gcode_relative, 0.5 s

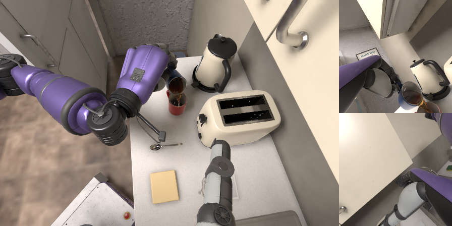R 625 -361 480, 94 -1 -35, -1 -100 0, 168, tips 26 -19 216, 37 182 218, 7 183 219, -22 184 213, -49 181 180. L 896 18 201, 71 9 -70, -67 -22 -71, 0, tips 25 -73 216, 37 -90 218, 6 -94 219, -22 -90 213, -48 -93 191. Camera 536 -227 726, 36 23 -91, 60 -80 4

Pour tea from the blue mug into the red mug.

T1 G91 G1 X-0.1 Y0.0 Z0.0
T2 G91 G1 X-2.5 Y-2.8 Z1.1 A2.7 B-1.8 C-0.2 S0.0
T2 M100 (middle) 0.3 0.4 -1.1
